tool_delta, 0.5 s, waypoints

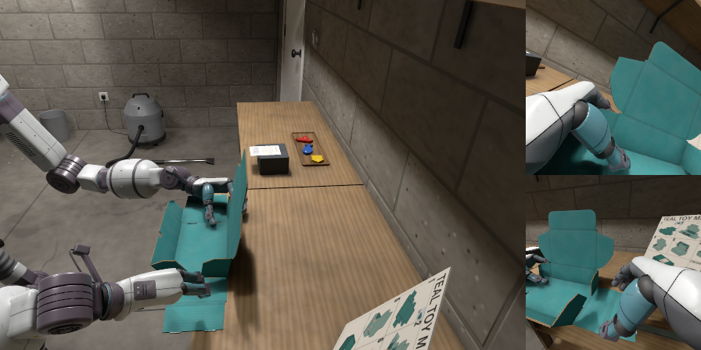R -184 638 560, 12 81 57, 98 -20 8, 86, tips 21 5 153, 30 111 155, 6 111 154. L -89 671 896, 44 38 -82, -89 30 -34, 58, tips 22 6 153, 29 -64 153, 6 -80 154. Base. Camera 1568, 1 51 86, 100 -1 0

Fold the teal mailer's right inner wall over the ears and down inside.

R483478492470474485494t500503500i499497500m500498500 L486505507500497506505t467506491i500501500m499501500 B500500499
